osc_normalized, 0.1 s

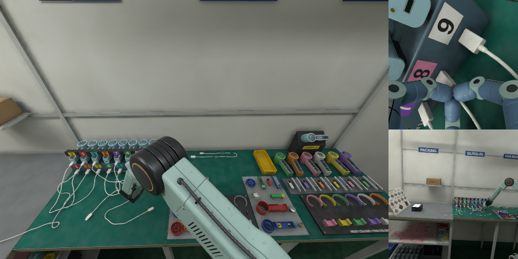R 642 131 29, 70 -38 -60, -54 27 -80, 3, tips 0 -10 131, 8 4 131, -9 4 131. Base. Camera 50 169 731, 71 -38 -59, -47 -88 0

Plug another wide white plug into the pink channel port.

[-0.008, 0.011, 0.004, -0.025, -0.047, 0.000, 0.74, 0.000, 0.007, -0.005, 0.006, 0.002, 0.000, -0.009, 0.007, 0.000, 0.000, 0.000, 0.000]
